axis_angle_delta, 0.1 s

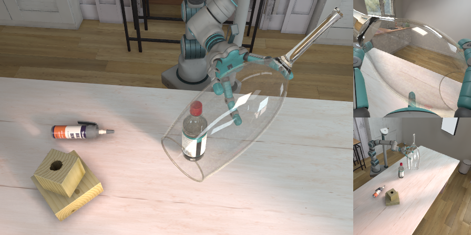R 377 604 449, 29 95 -11, 85 -31 -42, 184, tips 0 -108 175, 102 59 171, -95 54 176. Camera 869 920 1063, -39 -49 -78, -78 63 -1

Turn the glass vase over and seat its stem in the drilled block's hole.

position: 4.1 -1.2 1.6; rotation: -0.12 -0.94 -0.31 9.6; thumb: 0.0 2.4 0.6; index: -5.6 -3.0 1.2; middle: 5.7 -2.0 0.7
